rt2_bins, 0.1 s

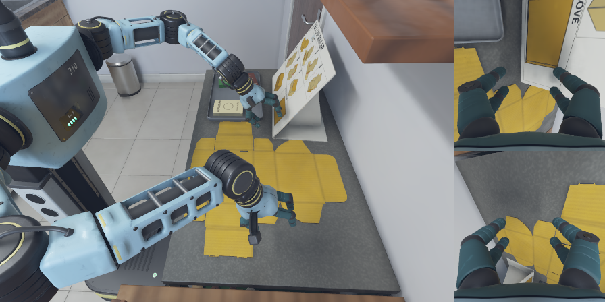R 618 -174 961, 41 16 -90, -91 0 -41, 72, tips 19 -44 131, 19 44 132, -19 44 132, -19 -44 132. L 611 238 932, 57 3 -82, 82 4 57, 72, tips 19 44 131, 19 -44 131, -19 -44 131, -19 44 131. Base. Camera 564 -476 1494, -10 69 -72, 99 11 -4

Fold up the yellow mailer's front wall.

0 131 128 120 128 128 128 92 128 128 128 128 128 128 128 128 128 128 128 128 128 128 128 128 129 128 91 128 128 128 128 128 128 128 128 128 128 128 128 128 128 128
